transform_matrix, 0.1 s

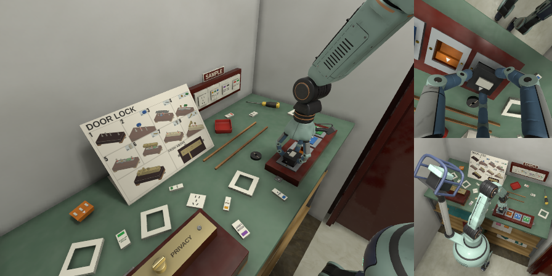R 375 -83 70, -1 0 -100, -9 100 0, 50, tips 0 -30 146, 30 16 146, -30 17 146. Base. Camera 160 465 547, 64 -48 -60, -63 -77 -6
matrix: -0.996 -0.090 -0.005 0.375 -0.090 0.996 -0.002 -0.083 0.005 -0.002 -1.000 0.070; gripper: 0.050; thumb: 0.000 -0.030 0.146; index: 0.030 0.016 0.146; middle: -0.030 0.017 0.146
base: 0.000 0.000 0.000

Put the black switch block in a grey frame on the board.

matrix: -0.995 -0.099 -0.005 0.376 -0.099 0.995 -0.002 -0.083 0.006 -0.002 -1.000 0.065; gripper: 0.035; thumb: 0.000 -0.025 0.144; index: 0.013 0.011 0.141; middle: -0.014 0.013 0.141
